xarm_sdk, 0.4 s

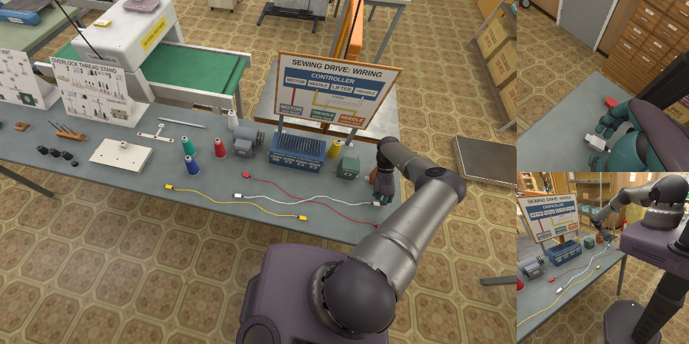R 525 -262 56, 2 -17 -99, -99 -14 0, 29, tips 15 25 124, 24 69 125, 6 70 125, -10 40 66, -21 39 59. Base. Camera 9 168 952, 49 12 -86, 23 -97 0
arm.set_servo_cartesian([524.8, -261.7, 55.7, 180.0, -9.9, -82.2])
arm.set_gripper_position(259)
arm.move_thumb(15.1, 25.3, 124.1)
arm.move_index(23.7, 69.4, 125.2)
arm.move_middle(6.1, 69.6, 124.9)
arm.move_ring(-9.7, 40.3, 65.9)
arm.move_little(-21.3, 39.2, 59.5)
base.move(0.0, 0.0, 0.0)

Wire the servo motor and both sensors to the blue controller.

arm.set_servo_cartesian([503.4, -253.2, 24.5, 180.0, -9.9, -82.2])
arm.set_gripper_position(248)
arm.move_thumb(15.4, 25.1, 123.8)
arm.move_index(23.7, 67.7, 126.2)
arm.move_middle(6.0, 67.8, 125.9)
arm.move_ring(-9.9, 40.2, 66.7)
arm.move_little(-21.2, 39.2, 60.2)
base.move(-0.1, 0.2, 0.0)
